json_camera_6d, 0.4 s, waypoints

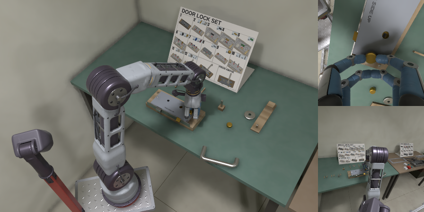R 154 34 1359, 10 63 77, 25 -77 59, 19, tips 19 -17 131, 18 18 131, -18 5 129, -18 -5 129. Base. Camera 1143, -10 -63 -77
{"arm": {"position": [0.154, 0.034, 1.359], "rotation": [-0.962, -0.140, 0.233, 0.254, -0.767, 0.589], "gripper": 0.019, "thumb": [0.019, -0.017, 0.131], "index": [0.018, 0.018, 0.131], "middle": [-0.018, 0.005, 0.129], "ring": [-0.018, -0.005, 0.129]}, "base": [0.000, 0.000, 0.000]}

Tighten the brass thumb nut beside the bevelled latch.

{"arm": {"position": [0.143, 0.044, 1.353], "rotation": [-0.368, -0.701, 0.610, 0.924, -0.346, 0.160], "gripper": 0.004, "thumb": [0.018, 0.003, 0.117], "index": [0.018, -0.013, 0.109], "middle": [-0.018, -0.020, 0.107], "ring": [-0.018, 0.021, 0.107]}, "base": [0.000, 0.000, 0.000]}
